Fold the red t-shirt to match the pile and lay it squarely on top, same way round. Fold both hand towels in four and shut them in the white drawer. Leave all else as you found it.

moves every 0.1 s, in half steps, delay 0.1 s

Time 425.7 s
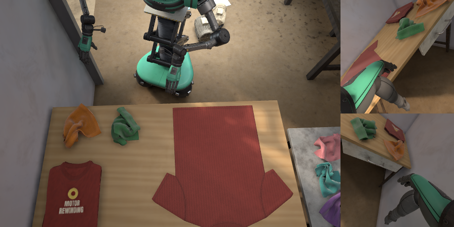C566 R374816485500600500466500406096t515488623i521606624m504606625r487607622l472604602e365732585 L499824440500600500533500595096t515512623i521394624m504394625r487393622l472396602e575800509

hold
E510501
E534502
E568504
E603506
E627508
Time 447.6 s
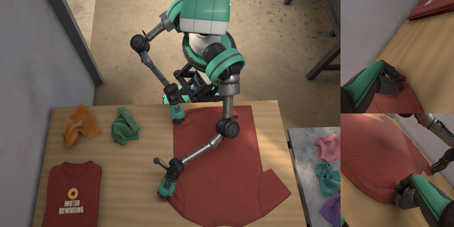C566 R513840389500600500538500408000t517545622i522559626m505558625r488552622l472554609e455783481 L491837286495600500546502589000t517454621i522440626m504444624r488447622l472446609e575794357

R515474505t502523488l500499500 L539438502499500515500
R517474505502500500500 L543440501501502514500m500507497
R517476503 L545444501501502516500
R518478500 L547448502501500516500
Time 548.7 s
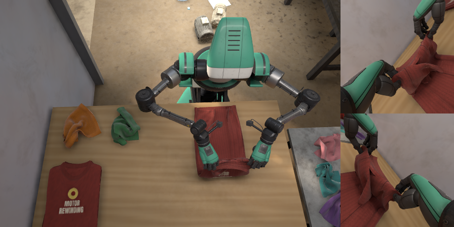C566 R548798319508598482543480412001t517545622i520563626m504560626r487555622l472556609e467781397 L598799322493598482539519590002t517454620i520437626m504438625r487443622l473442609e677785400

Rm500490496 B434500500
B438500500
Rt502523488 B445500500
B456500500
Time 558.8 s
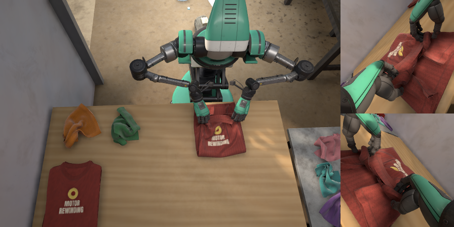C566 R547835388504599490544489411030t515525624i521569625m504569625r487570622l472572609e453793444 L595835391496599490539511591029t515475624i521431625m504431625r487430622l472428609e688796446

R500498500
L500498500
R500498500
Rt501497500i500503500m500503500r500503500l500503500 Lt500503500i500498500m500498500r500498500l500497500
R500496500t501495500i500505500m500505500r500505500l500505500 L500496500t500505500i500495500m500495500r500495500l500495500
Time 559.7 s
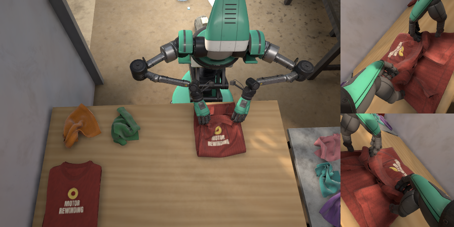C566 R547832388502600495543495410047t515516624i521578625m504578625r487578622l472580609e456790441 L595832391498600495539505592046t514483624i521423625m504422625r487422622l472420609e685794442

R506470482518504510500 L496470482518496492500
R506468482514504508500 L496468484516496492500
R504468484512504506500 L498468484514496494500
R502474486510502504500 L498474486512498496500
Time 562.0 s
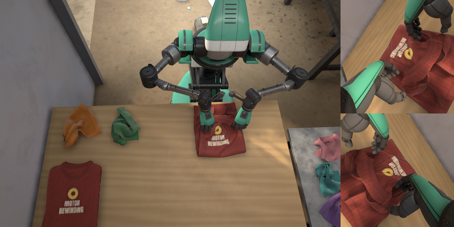C566 R548824378487595529538532413056t515511624i521582625m504582625r487583622l472585609e472785426 L594824379510595529533469589056t515489624i521418625m504418625r487417622l472415609e671789427

R500528496 L500530496i500499500
R500532502e496508502 L500534502
R500532506e494506504 L500532504
R500528510 L500526510
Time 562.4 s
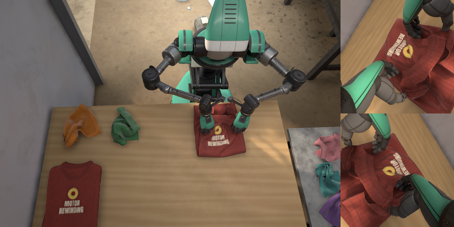C566 R548830378486594531537534414057t515511624i521583625m504583625r487584622l472586609e472786425 L594830379512594532533466588057t515489624i521417625m504417625r487417622l472414609e670791427

R500520518 L500520518
R498512528 L500510528
R498504534 L500504534
R500500536 L500500536
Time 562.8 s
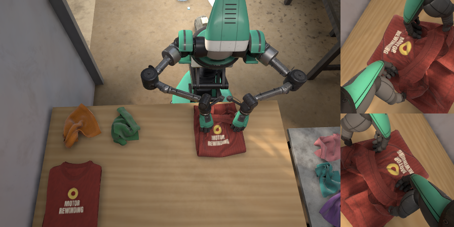C566 R548834382486594531537534414057t515511624i521583625m504583625r487584622l472586609e470787427 L594833383512594532533466588057t515489624i521417625m504417625r487417622l472414609e672792428

R500500536 L500500536
R500500536 L500500536e508492508
R498500536 L500500536
R498498536 L498498536
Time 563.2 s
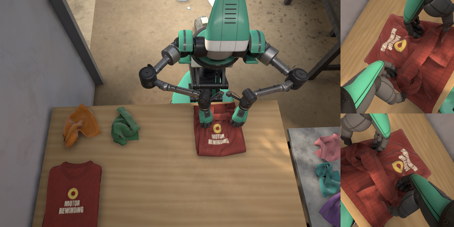C566 R548834389486594531537534414057t515511624i521583625m504583625r487584622l472586609e467788429 L594834390512594532533466588057t515489624i521417625m504417625r487417622l472414609e675791430

R498498536 L498498538
R500500538 L500500536
R500500536 L500500534
R500500530 L500500528500500498500
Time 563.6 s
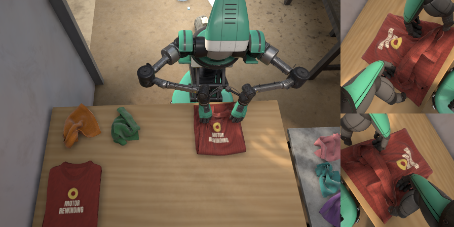C566 R548833397486594531537534414057t515511624i521583625m504583625r487584622l472586609e465788431 L594834397511594532533466588057t515489624i521417625m504417625r487417622l472414609e677792432

R498500520e496492506 L500498522
R498500512 L500498512
hold
L500500502
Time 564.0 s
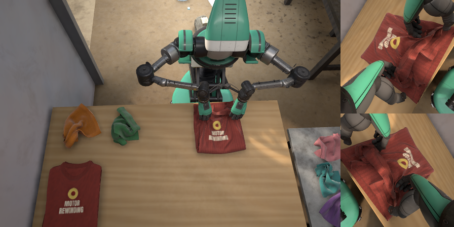C566 R548833399486594531537534414057t515511624i521583625m504583625r487584622l472586609e464787432 L594833400512594532533466588057t515489624i521417625m504417625r487417622l472414609e677791433

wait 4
R500500502
R500500508 L500500506
R500500516 L500500516
R500500526 L500498526i500501500
R500500532 L500498532
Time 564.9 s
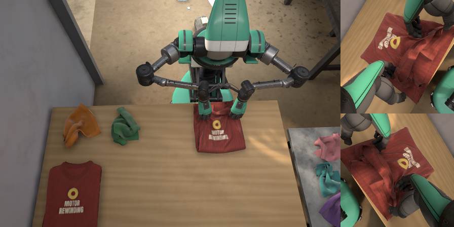C566 R548834401486594531537534414057t515511624i521583625m504583625r487584622l472586609e463787432 L594834402512594532533466588057t515489624i521417625m504417625r487417622l472414609e678792433

R498500536 L500500536
R498498536 L500500538
R500498536 L500500538502500502500
R500500536502500500500t500501500r500498500l500498500 L498498536t500499500r501502500l500502500
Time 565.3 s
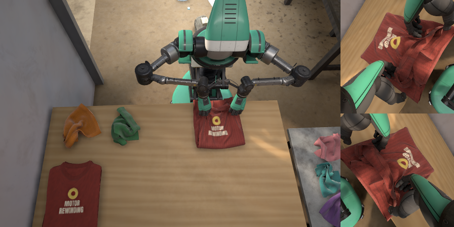C566 R548833408486594531537534414057t515511624i521583625m504583625r487584622l472586609e462787434 L594833409512594532533466588057t515489624i521417625m504417625r487417622l472414609e679792435

R500502536i500499500m500499500 L498500536502500500500t500494500i500503500m500501500r501506500l500506500
R500502534504498502500t500503500i500497500m500497500r500498500 L498500536504502498500t500497500i500502500m500502500r500502500l500502500
R502502532504498502500t500505500i500495500m500495500r500495500l500496500 L496502534t500496500i500505500m500505500r500503500l500503500e500492500
R502504530506498502500i500492500m500493500l500493500 L496504532504502498500t500496500i500505500m500505500r500505500l500505500
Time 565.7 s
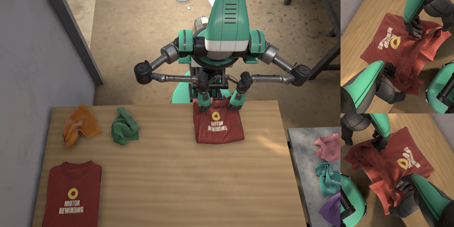C566 R548834415485593533538536415054t515513624i521581625m504581625r487581622l472583609e461787435 L593833416512594533533465587052t515486624i521419625m504419625r488420622l472418609e680791435

R504504526504498502500t500504500i500495500r500495500l500496500 L494506530504502498500t500496500i500505500m500505500
R504504524504496502500t500506500i500494500m500494500r500495500l500495500 L494504528506502498500t500494500i500507500m500507500r500506499l500505500
R504502520506496502500t500510500i500495500m500495500r500494500 L494502522506504498500t500496500i500505500m500505500r500506499l500505500
R502498516506498502500t500504500m500495500r500494500l500496500 L496498518506504498500t500496500i500505500m500505500
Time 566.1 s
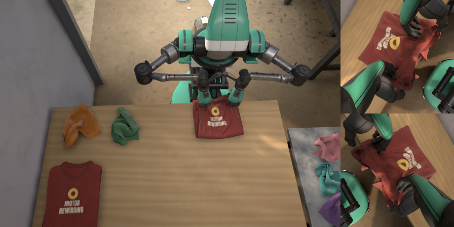C566 R548834420484592535539538416040t515519624i521574625m504574625r487575622l472576609e462787434 L592834422514592536534462586039t515480624i521426625m504426625r488427622l472425609e679791434

R500486506504498502500t500504500i500496500m500496500l500496500 L498486508t500496500i500504500m500504500r500502500
R500472498t501510498i500494499r500495500l500494500e500480500 L500472500t500498500i500502500m500501500r500503500l501504500
R498464494t502521494i499489497m500495498r500495500l500494500 L502464494t500491498i500505499m500503499r500505500l501506500
R498464494t502520494i499490498m500495499 L504464492t500502500i500497500m500498500r500497500l500497500
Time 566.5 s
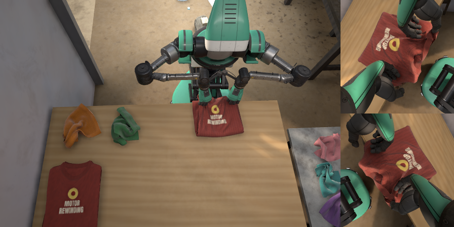C566 R548831421483591537539541418024t516529623i521567625m504569625r487568622l472570610e462784434 L592831423515591538535460585031t515476624i521431625m504430625r488432621l473430609e678789434

R498466492t500507498i500497500m500498500r501500500l501500500 L504464492
R498466488t499490503i500506502m500503501r500504500l500503500 L504466490m500496501r500494500l500494500
R498466488t498478505i500513502m500509501r500508500l500508500 L504466490t500504500i500497500m500497500r500496500l500496500
R498466490t499485504i500507501m500503501r500502500l500503500 L504468488
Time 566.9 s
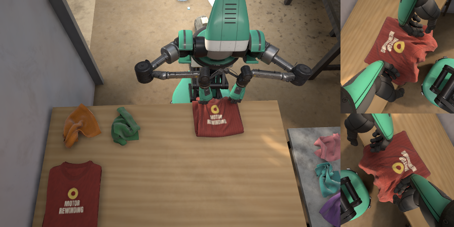C566 R548823419482591537539541418022t516532623i521567625m504569625r487570622l472571610e463782434 L593823421515592538535460585036t515479624i521427625m504427626r488427621l472425609e678787434

R498472490t499487502i500507501m500505501r500505500l500506500 L504472490t500503500i500498500m500498500r500498500l500498500
R498480492i500505500m500504500r500504500 L504480492m500498500
R498490496 Li500499500r500499500l500499500
L500496498
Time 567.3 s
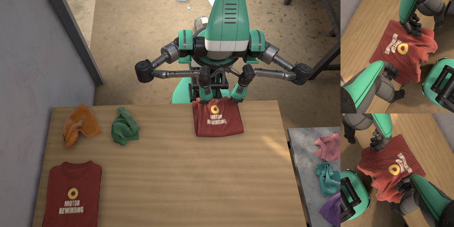C566 R548819417483591537539541418040t515520625i521574625m504574625r487575622l472577610e463781433 L593819420515591538535460585041t515481624i521426625m504425625r488425621l472423609e678785433

hold
hold
hold
hold
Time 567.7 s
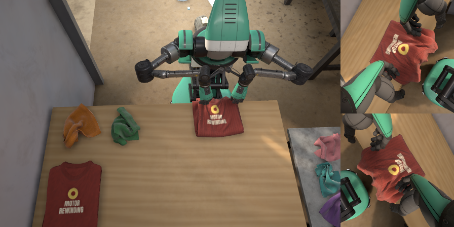C566 R548819417482591537539541418042t515519625i521575625m504575625r487575622l472577610e463781434 L593819419515591538535460585041t515481624i521425625m504425625r488425621l472423609e677785433

hold
hold
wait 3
R500498486498504500500t500498500i500501500m500501500r500502500l500502500 L502498486498500500500t500502500i500498500m500499500r500498500l500498500
R500498468494506498500 L504498470494500502500t500503500i500497500m500497500r500497500l500497500
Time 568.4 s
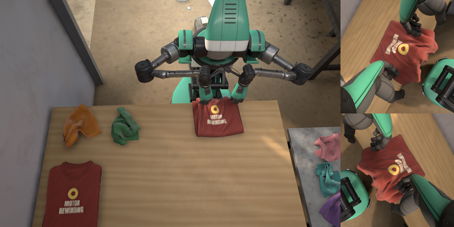C566 R548819417483591537539541417042t515518625i521576625m504576625r487576622l472578610e463781433 L593819419515592537535460585042t515482624i521425625m504424625r488424621l472422609e677785433

R498498448488510496500t500496500i500504500m500504500r500504500l500504500 L508498450490498504500t500504500i500496500m500496500r500496500l500496500
R496498434486512494500t501498500i500502500m500502500r500502500l500502500 L510500438486498506500t500502500i500498500m500498500r500498500l500498500e508502510
R496498428484516494500t501494500i500505500m500505500r500505500l501505500 L512500430484498506500t500505500i500495500m500496500r500495500l500495500e512502512
R496498426482516494500t500498500i500502500m500502500r500502500l501502500 L512498430482498506500t500502500i500498500m500498500r500498500l500498500
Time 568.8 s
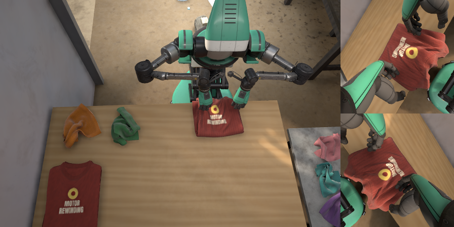C566 R547819404488595530533532411050t515515625i521579625m504579625r487580622l472582610e463782433 L595819407511595530535468588050t515486624i521420625m504421625r488420621l472417609e679786435

R498498426478518494500t500494500i500506500m500506500r500506500l501504500 L512498430480498506500t500506500i500495500m500494500r500495500l501497500
R498498426478520494500t500498500i500502500m500502500r500502500l500501499e502498498 L512500432480498508500t500502500i500498500m500498500r500498500
R498500430476520494500t500495500i500505500m500505500r500505500l500503500 L510500434478498508500t500505500i500495500m500495500r500495500l500496500
R498500434476520494500t500498500i500502500m500502500r500502500 L508500438478498508500t500502500i500498500m500498500r500498500
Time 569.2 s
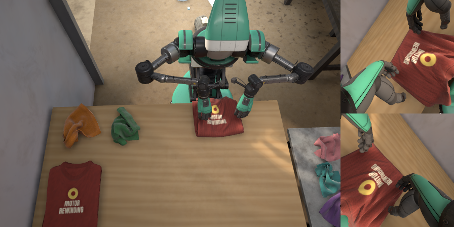C566 R547819389495598517522518404059t515510625i521584625m504584625r487584622l473586609e464782433 L598819392507598517535482592059t515490624i521416625m504416625r488415621l473413609e681788437

R500508436480520494500t500496500i500503500m500503500r500503500 L506508438480498508500t500503500i500497500m500497500r500497500l500498500
R500518434484518496500i500502500m500502500r500502500l500502499 L504520436486498506500i500498500l500498500
R500534436486516498500 L504534440488500506500t500502500r500498500
R500544446488514498500 L502544450488500504500
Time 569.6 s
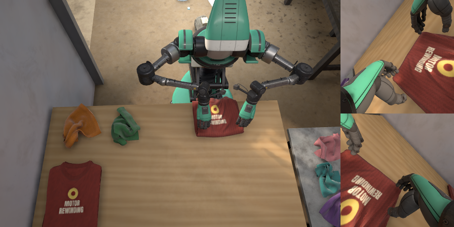C566 R547823375499600506510506401066t515506625i521587625m503587625r487588622l473589609e466784430 L598823380503600506535493593065t515493624i521413625m504413625r488412621l472411609e681791437

R500546464490514498500 L502544466490500504500
R500536480490510498500l500499501e506512494 L502536480492500504500
R500522492494506500500e502502498 L502522492e506504506
Rl500501500
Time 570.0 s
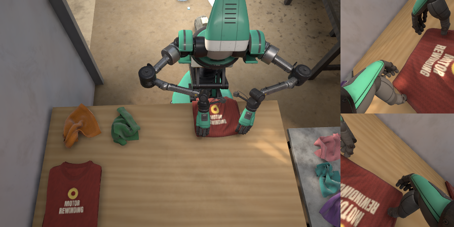C566 R547831370500600500503500400066t515506625i521587625m503587625r487588622l472589609e467787429 L599831374500600501535499594066t515494624i521413625m504413625r488412621l473412610e682795438

Rl500501500
hold
hold
hold
R502502500 L498504502
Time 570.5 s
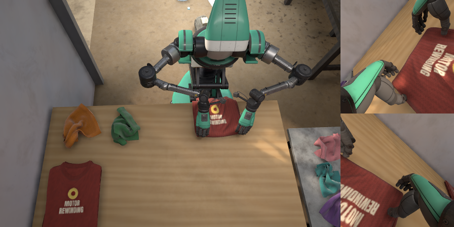C566 R547831370500600500502500400066t515506625i521587625m503587625r487588622l472590609e467787429 L599830374500600501535499594066t515494624i521413625m504413625r488412621l473412610e682794438

R500508502 L498508504
R500514504 L496516504498500500500
R500518506 L496518504
R500520506 L496520504
